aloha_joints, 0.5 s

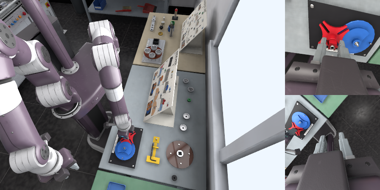R joints 52 -7 30 118 0 39 -26, 229 -404 1125, 1 0 -100, -45 -89 0, 33. L joints -54 55 18 89 0 18 64, 302 -142 880, 0 0 -100, 18 -98 0, 31. Torso joints 822. Base. Camera 520 -375 1737, -23 50 -84, 93 38 -3
[-0.937, 0.953, 0.322, 1.549, 0.006, 0.318, 1.113, 0.33, 0.907, -0.128, 0.516, 2.067, 0.007, 0.678, -0.448, 0.35, 0.822, 0.000, 0.000, 0.000]

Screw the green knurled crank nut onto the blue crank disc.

[-0.806, 0.665, 0.292, 1.733, 0.007, 0.449, 0.938, 0.50, 0.907, -0.128, 0.516, 2.067, 0.007, 0.678, -0.448, 0.35, 0.822, 0.000, 0.000, 0.000]
